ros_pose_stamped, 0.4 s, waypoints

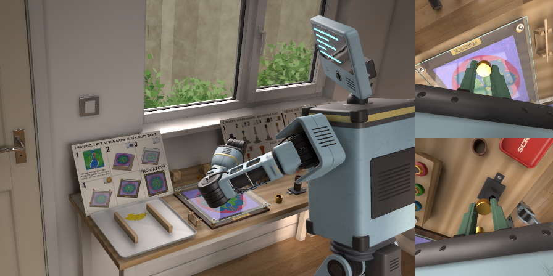R 479 -231 125, 1 -1 -100, -76 -65 0, 25. L 410 221 125, 0 0 -100, 58 82 0, 25. Base. Camera -863 1279 1051, 75 -54 -38, -55 -83 8
right_pose: {position: {x: 0.4788, y: -0.2313, z: 0.1249}, orientation: {x: 0.908, y: -0.420, z: 0.006, w: 0.000}}
right_gripper: {position: 0.0248}
left_pose: {position: {x: 0.4104, y: 0.2207, z: 0.1249}, orientation: {x: -0.304, y: -0.953, z: 0.001, w: 0.001}}
left_gripper: {position: 0.0246}
base: {forward: 0.0000, left: 0.0000, turn_left: 0.000}

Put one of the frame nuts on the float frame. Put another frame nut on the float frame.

right_pose: {position: {x: 0.4149, y: -0.1008, z: 0.1247}, orientation: {x: 0.977, y: -0.213, z: 0.004, w: 0.000}}
right_gripper: {position: 0.0000}
left_pose: {position: {x: 0.3911, y: 0.3565, z: 0.1155}, orientation: {x: -0.086, y: -0.996, z: 0.000, w: 0.005}}
left_gripper: {position: 0.0000}
base: {forward: -0.0002, left: -0.0001, turn_left: 0.000}
